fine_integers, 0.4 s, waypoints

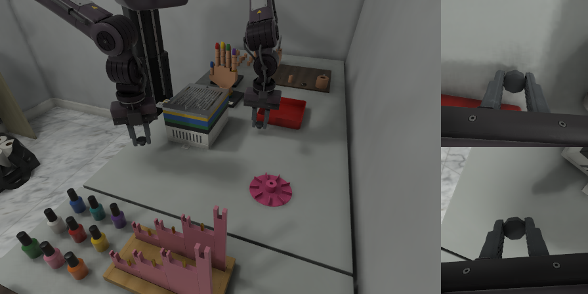R 489 -275 71, 0 0 -100, 33 94 -1, 26. L 583 99 37, 0 0 -100, -77 -64 0, 26. Base. Camera 1091 -424 495, -64 46 -61, 58 82 0
48859,-27502,7146,-5295,-30929,73,2616,58311,9878,3700,-28434,13329,64,2608,0,0,0

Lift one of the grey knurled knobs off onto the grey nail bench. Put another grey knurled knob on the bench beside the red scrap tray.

48910,-27427,1756,-9586,-29916,-12,4216,58207,9890,1660,-28378,13443,-68,4208,-2,-17,3
